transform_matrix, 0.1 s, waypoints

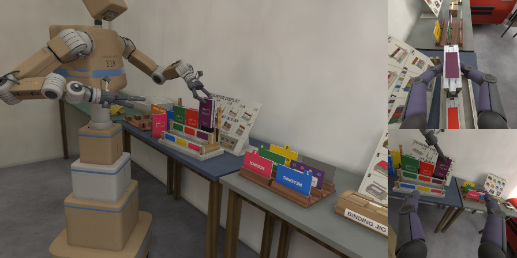R 306 -308 287, 81 55 -20, 58 -74 35, 126, tips 0 -74 146, 0 74 147. L 581 -28 261, 62 -51 -60, -64 -77 0, 24, tips 0 20 145, 0 -20 145. Base. Camera 668 -1398 506, -10 96 -28, 99 12 5
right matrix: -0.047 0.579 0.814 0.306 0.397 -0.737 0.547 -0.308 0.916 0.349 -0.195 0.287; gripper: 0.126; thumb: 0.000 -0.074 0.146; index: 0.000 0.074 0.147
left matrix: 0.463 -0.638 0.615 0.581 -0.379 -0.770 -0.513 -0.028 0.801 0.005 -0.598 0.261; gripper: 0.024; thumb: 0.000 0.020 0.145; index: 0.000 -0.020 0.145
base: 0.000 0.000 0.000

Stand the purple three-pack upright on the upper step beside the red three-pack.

right matrix: -0.048 0.578 0.814 0.306 0.399 -0.736 0.547 -0.307 0.916 0.351 -0.195 0.287
left matrix: 0.446 -0.638 0.628 0.578 -0.365 -0.770 -0.523 -0.026 0.817 0.004 -0.577 0.255; gripper: 0.009; thumb: 0.000 -0.011 0.130; index: 0.000 0.026 0.114
